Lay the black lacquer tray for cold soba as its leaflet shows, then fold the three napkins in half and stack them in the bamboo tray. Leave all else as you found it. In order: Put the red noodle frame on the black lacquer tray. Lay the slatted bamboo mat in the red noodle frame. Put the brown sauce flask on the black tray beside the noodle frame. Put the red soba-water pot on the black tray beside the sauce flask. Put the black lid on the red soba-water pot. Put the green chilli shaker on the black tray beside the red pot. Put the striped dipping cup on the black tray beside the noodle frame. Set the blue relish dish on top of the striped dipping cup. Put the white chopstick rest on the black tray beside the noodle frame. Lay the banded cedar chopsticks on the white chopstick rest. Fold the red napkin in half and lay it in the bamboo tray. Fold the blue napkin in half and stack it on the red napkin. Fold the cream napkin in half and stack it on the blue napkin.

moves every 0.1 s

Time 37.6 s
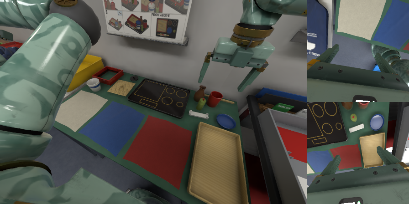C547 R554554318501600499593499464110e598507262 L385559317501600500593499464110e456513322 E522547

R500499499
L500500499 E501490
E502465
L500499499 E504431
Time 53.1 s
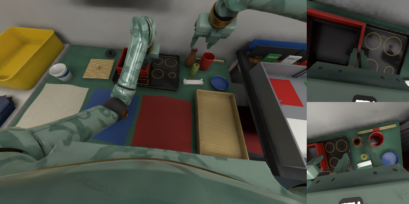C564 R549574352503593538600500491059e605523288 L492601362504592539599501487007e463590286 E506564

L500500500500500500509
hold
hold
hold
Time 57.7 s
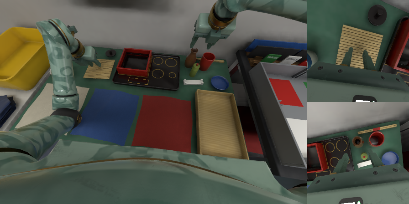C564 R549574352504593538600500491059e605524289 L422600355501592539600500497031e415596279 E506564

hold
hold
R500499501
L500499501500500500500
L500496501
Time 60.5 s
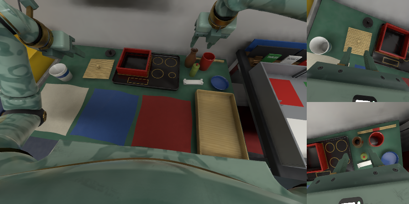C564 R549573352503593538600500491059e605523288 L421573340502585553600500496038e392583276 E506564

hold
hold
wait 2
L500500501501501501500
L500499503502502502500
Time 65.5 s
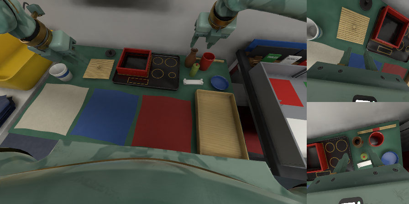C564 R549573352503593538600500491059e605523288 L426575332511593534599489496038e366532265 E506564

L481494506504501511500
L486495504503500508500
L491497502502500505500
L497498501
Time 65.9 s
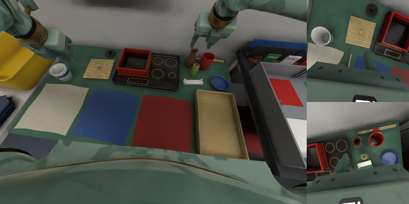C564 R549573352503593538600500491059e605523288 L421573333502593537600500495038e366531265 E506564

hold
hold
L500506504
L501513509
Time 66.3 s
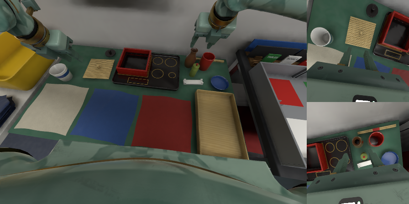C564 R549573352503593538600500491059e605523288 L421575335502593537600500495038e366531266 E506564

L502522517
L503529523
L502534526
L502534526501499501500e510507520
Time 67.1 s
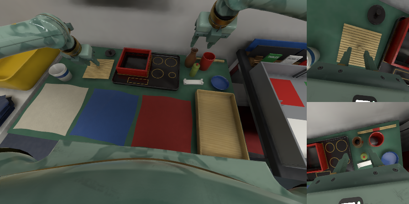C564 R549573352504593538600500491059e605523288 L423597352501593537600500496038e373537279 E506564

L500504503
hold
hold
L500502500500500500497
L501504501500501500500
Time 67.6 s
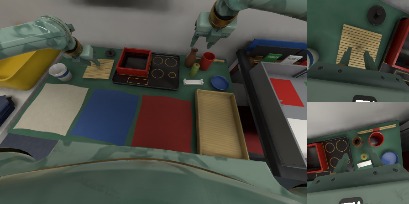C564 R549573352503593538600500491059e605523288 L423598353501593537600500496034e373537280 E506564

L502508503
L502511504500501500496
L503511503
L502509503
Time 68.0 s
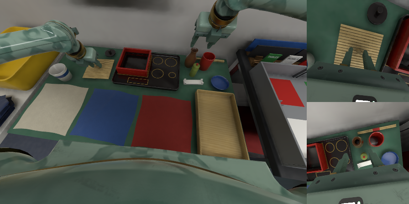C564 R549573352503593538600500491059e605523288 L424603354502593537600500495031e375539281 E506564

L501507502
L501504501
L501501500501501500500
hold
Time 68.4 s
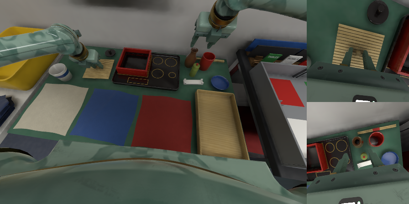C564 R549573352503593538600500491059e605523288 L424605355502593537600500494031e375540282 E506564

hold
L500499499500500500493
hold
hold
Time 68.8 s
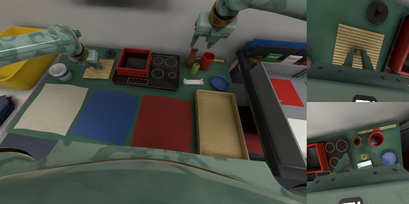C564 R549573352503593538600500491059e605523288 L424605355502593538600500494024e375540282 E506564

L500499500500500500493
hold
L500499500500500500493
hold
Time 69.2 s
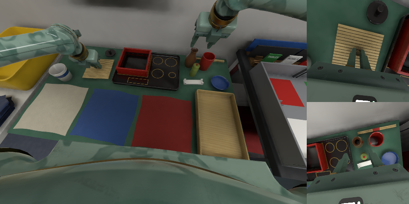C564 R549573352503593538600500491059e605523288 L424605355502593537600500494013e375540282 E506564

L500500499500500500495
hold
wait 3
L500493499
L500485500
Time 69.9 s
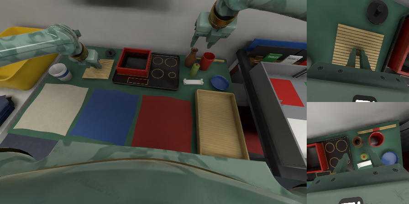C564 R549573352503593537600500491059e605523288 L424604355502593537600500494013e375540282 E506564

L500475500
L502467500
L508466501
L515470503
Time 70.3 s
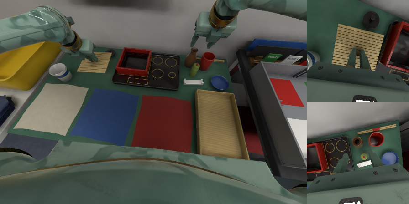C564 R549573352504593538600500491059e605523288 L425592355502593538600500494013e375536282 E506564

L525481504500501500500
L533492505500502500500e516493520
L536498506500503500500
L537499506
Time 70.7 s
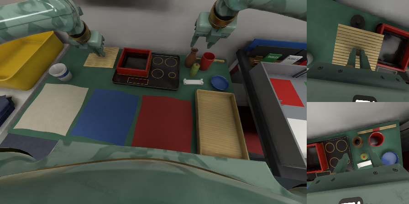C564 R549573352504593538600500491059e605523288 L438587358503593537600500491013e381533290 E506564

L537500506500502499500
L537500506501502500500
L536499506501502500500
L537499506500503500500
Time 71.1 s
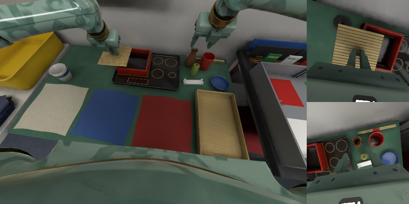C564 R549573352504593538600500491059e605523288 L454587361504593537599500489013e392533300 E506564

L537500505
L536501505501502500500
L531504504
L526508502
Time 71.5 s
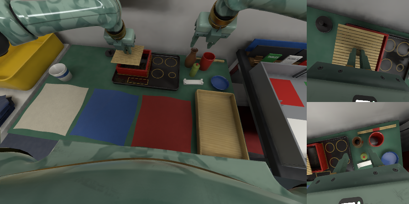C564 R549573352504593538600500491059e605523288 L469588363505593537599501486013e403533307 E506564

L518508501
L511505500
L504502500
hold
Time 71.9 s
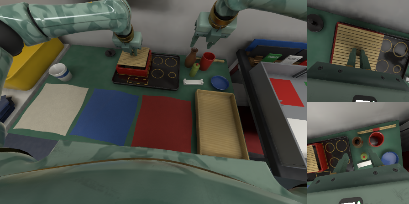C564 R549573352503593538600500491059e605523288 L474591364505593538599500486013e408535309 E506564

hold
hold
L500500499
L499502499
L499504499499500500500
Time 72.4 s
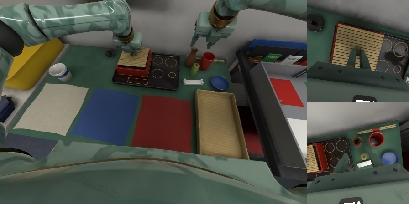C564 R549573352503593538600500491059e605523288 L474591364505593538599500486013e408535309 E506564

L499505499
L500505499
L500505499
L500505499
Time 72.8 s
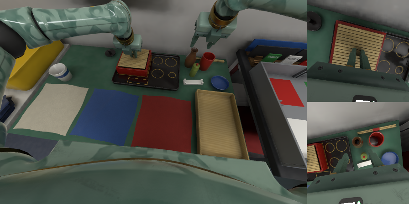C564 R549573352503593538600500491059e605523288 L474594363505593537599500486013e408537309 E506564

L500505500
L500505500
L500505499
L500505499
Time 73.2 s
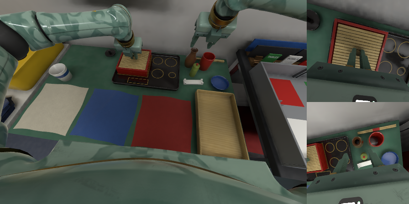C564 R549573352503593538600500491059e605523288 L474596363505593537599500486013e408538309 E506564

L500504499
L500504499
L500503499
L500502500
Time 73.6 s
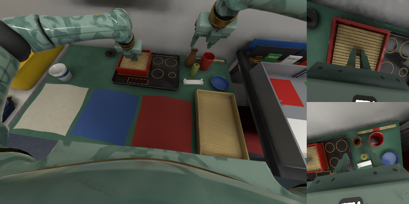C564 R549573352503593538600500491059e605523288 L474599363505593537599500486013e408539309 E506564

L500502500
L500502499
L500501499
L499501499
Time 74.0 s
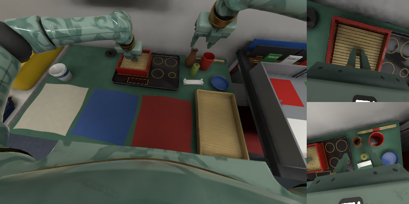C564 R549573352503593538600500491059e605523288 L474600363505593537599500486013e408540309 E506564

L499501500
L500502500
hold
L500499500
L500499499
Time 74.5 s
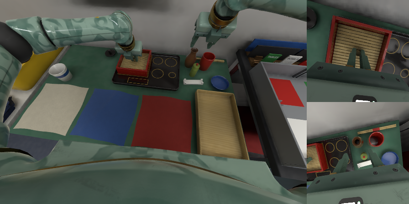C564 R549573352503593538600500491059e605523288 L474600364505593537599500486013e408540309 E506564

hold
hold
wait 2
L500500500500500500510
L501500499500501501507
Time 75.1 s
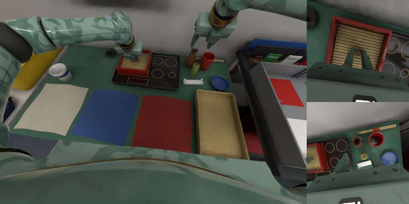C564 R549573352503593538600500491059e605523288 L474600364505593537599500486020e408540309 E506564

L501499499500501501507
L500499499500500500500
hold
hold
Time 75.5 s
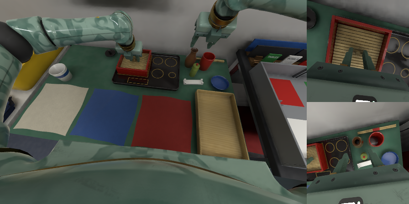C564 R549573352503593538600500491059e605523288 L474600363505593537599501485030e408540309 E506564

R500501501 L500493499
R500503503500500500497 L500486498
R500506505 L498476498500500500503
R501508507 L493471499
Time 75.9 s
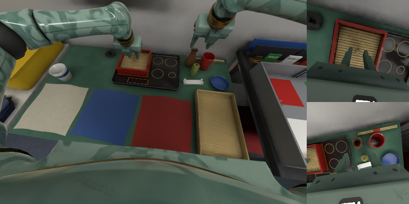C564 R549575354504593537600500491056e605524289 L473593363505593537599501485033e407537309 E506564

R501509508 L482477503502499500500
R500509509 L472488508503498499500
R500509509 L467496512503498499500
R500509509500500500497 L466500512503499500500
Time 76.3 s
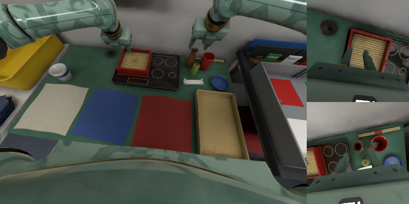C564 R550579358504593537600500491055e603527290 L462588367505591540599500487033e400535305 E506564

R501509508 L466501512503499500503
R501509508 L466502512503499499500
R500510507 L465502513503498499500
R500510506 L465502513503498500500
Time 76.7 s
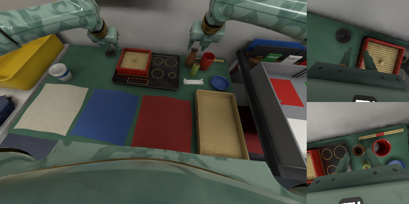C564 R550584361503593537600500491053e601530292 L447589372505589544599500490036e392537299 E506564

R500511505 L468505514503499500500
R501511505 L471508515503499500500
R501510505 L477512516
R500509503 L483514515
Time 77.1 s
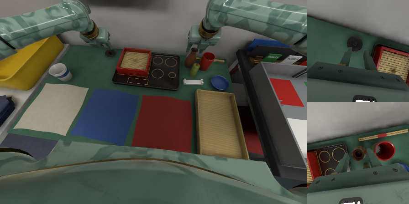C564 R550589364503593537600500491053e600533293 L435594379504588547600500491036e388540296 E506564

R500506502 L490511511
R501503501 L494507506
hold
L499500500
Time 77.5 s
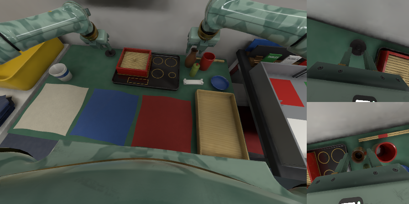C564 R550590364503593537600500491053e599534293 L433596382504588547600500491036e389542297 E506564

hold
hold
R499500500502500500497
R499499500504500500492
R500499500507500499500
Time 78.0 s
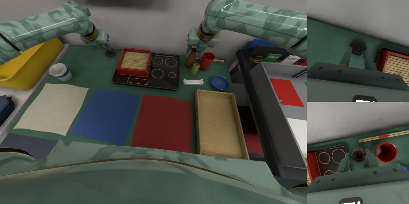C564 R550590364504591541600500491045e600534293 L433596382504588547600500491036e389542297 E506564

R501499500508500499500
R500499500506500499500
R500499500504500500500
R500499500
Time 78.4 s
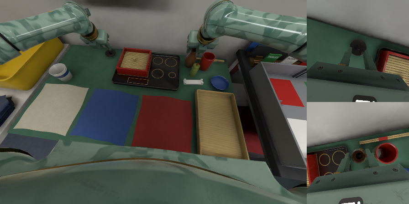C564 R550590365504588548600500491045e602535291 L433596382504588547600500491036e389542297 E506564

R500499499501500500500
hold
hold
R500499500500500500495
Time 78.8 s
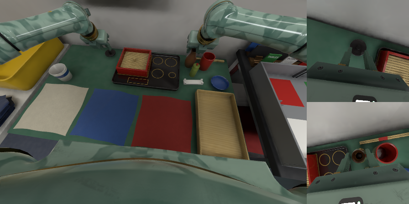C564 R550590365504587549600500491042e602536291 L433596382504588547600500491036e389542297 E506564

hold
R500499499500500500495
hold
R500499499500500500495
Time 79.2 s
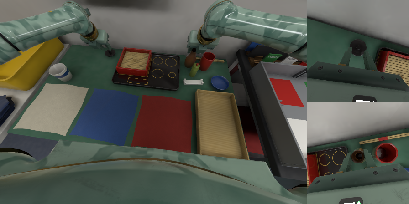C564 R550590365504587548600500491036e602535291 L433596382504588547600500491036e389542297 E506564

hold
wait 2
R500494500
R499488500
R493480500
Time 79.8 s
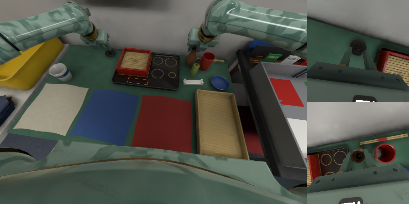C564 R549587365504587548600500491035e602534291 L433596382504588547600500491036e389542297 E506564

R486477501 L500499499
R477483503
R470493504
R467499504
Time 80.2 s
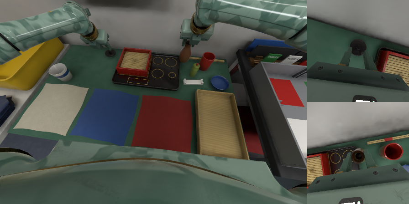C564 R539582366505587548600500491035e595531295 L433596382504588547600500491036e389542297 E506564

R467499504
R467499504
R467499504
R466499504
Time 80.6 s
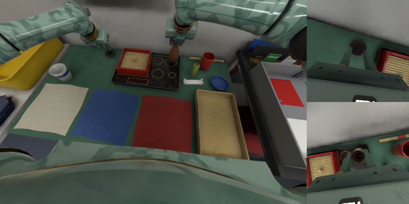C564 R525582369505587548600500491035e583531300 L433596382504588547600500491036e389542297 E506564

R467499504
R467499504
R468500504
R472504504
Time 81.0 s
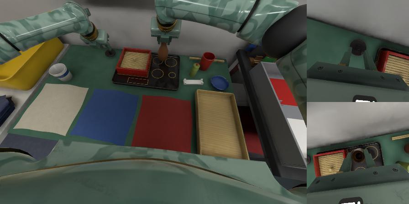C564 R511582371505587548600500491035e570531303 L433596382504588547600500491036e389542297 E506564

R479508503
R488509502
R495507501e493501501
R498503500
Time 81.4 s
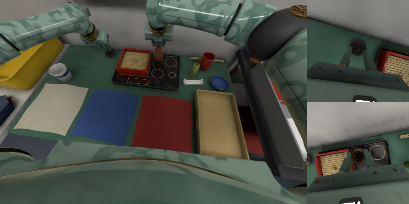C564 R506586372505587549600500491035e563533304 L433596382504588547600500491036e389542297 E506564

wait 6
R501499500
hold
hold
hold
R500500499
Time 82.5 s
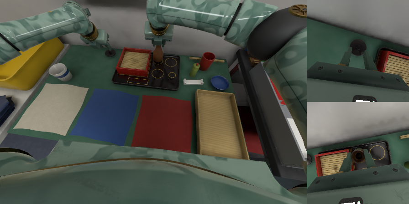C564 R506586372505587549600500491035e563533304 L433596382504588547600500491036e389542297 E506564

R500502499
R500504499
R500503499
R500502499
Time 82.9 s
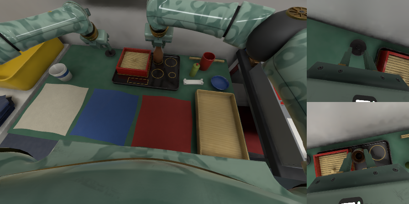C564 R506588372505587549600500491035e563534304 L433596382504588547600500491036e389542297 E506564

R500502499
R500502499
R500501499
R500501499
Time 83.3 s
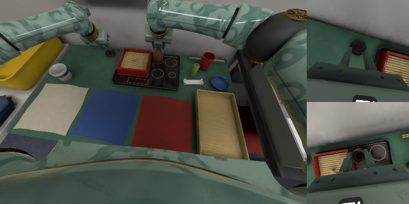C564 R506589372505587549600500491035e563534304 L433596382504588547600500491036e389542297 E506564

R500502499
R500499499
hold
hold
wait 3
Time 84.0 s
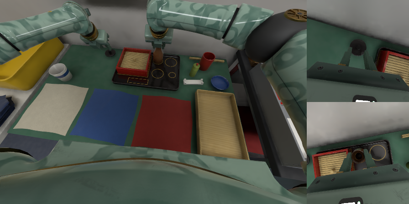C564 R506589372505587549600500491035e563534304 L433596382504588547600500491036e389542297 E506564

R500499500500500500510
R500499500500500500509
hold
hold
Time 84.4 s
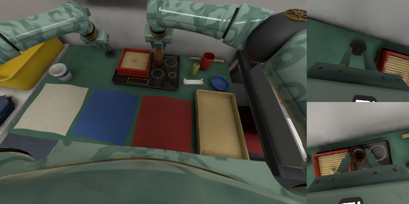C564 R506589372505587549600500491044e563534304 L433596382504588547600500491036e389542297 E506564

R500500499500500500508
hold
hold
hold
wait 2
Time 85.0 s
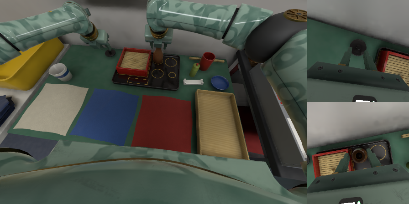C564 R506589372505587549600500491052e563534304 L433596382504588547600500491036e389542297 E506564

R500493496
R500486492500500500504
R501476486
R504471483500500500504
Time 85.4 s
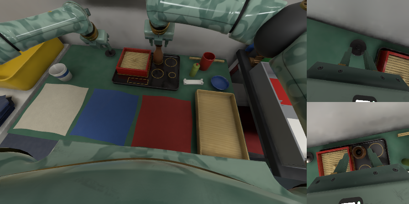C564 R506582368504587549600500491060e565531304 L433596382504588547600500491036e389542297 E506564

R517479483499500500500
R531491486498500500503
R538499490
R539502492498500500504
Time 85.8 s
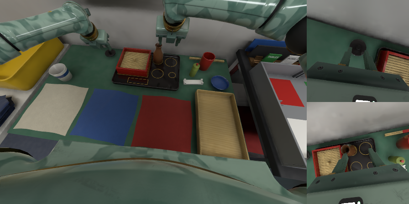C564 R519578363504588548600500491067e578527302 L433596382504588547600500491036e389542297 E506564

R540503492
R541504492498500500504
R541504492
R540504492499500500503
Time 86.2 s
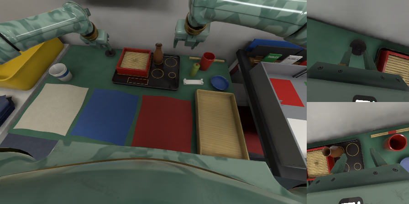C564 R536580359504589546600501491074e593529296 L433596382504588547600500491036e389542297 E506564

R539504493499500499500
R538504493498500499504
R538504492498501500500
R540504492498501500503
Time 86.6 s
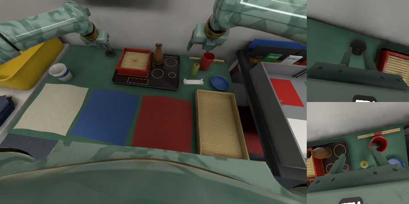C564 R553582356504590544600500491081e606531288 L433596382504588547600500491036e389542297 E506564

R540504493
R538505494499500500500
R531514500499500500500
R522524507
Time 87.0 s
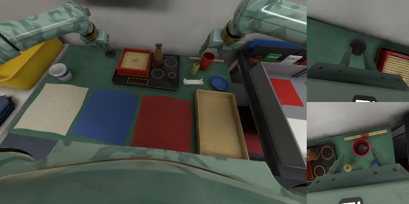C564 R567587356504591542600500491081e615534281 L433596382504588547600500491036e389542297 E506564

R512528511e499511501
R505525511
R502518508
R501511505
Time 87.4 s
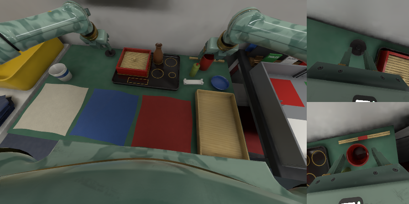C564 R570596360504591542600500491081e614538281 L433596382504588547600500491036e389542297 E506564

hold
hold
hold
hold
R500500500500500500495
